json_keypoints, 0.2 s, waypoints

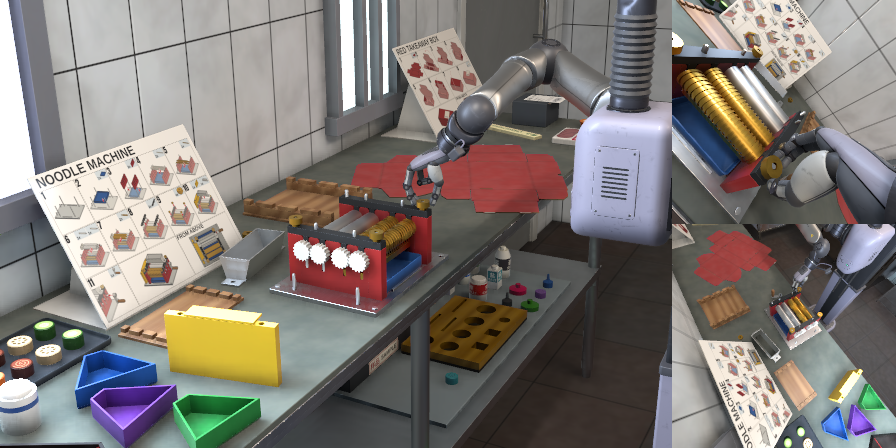R 426 -25 136, 0 1 -100, 100 -1 0, 19, tips 7 24 103, 20 57 105, 5 55 104, -9 35 50. Base. Camera -260 1503 714, 47 -81 -35, -87 -49 -3
{"arm": {"points": [425.6, -25.8, 256.0, 406.5, -24.6, 136.0, 445.7, -24.8, 136.1], "thumb": [7.4, 24.3, 103.4], "index": [19.8, 56.8, 105.0], "middle": [5.4, 55.5, 104.4], "ring": [-8.6, 34.8, 50.3]}, "base": [0.0, 0.0, 0.000]}

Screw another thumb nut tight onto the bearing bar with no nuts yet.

{"arm": {"points": [426.4, -28.1, 256.0, 401.3, -30.0, 136.0, 451.2, -24.3, 136.0], "thumb": [14.1, 17.0, 104.3], "index": [19.9, 59.8, 105.0], "middle": [5.3, 59.3, 104.8], "ring": [-8.6, 33.8, 54.9]}, "base": [0.0, 0.1, 0.000]}
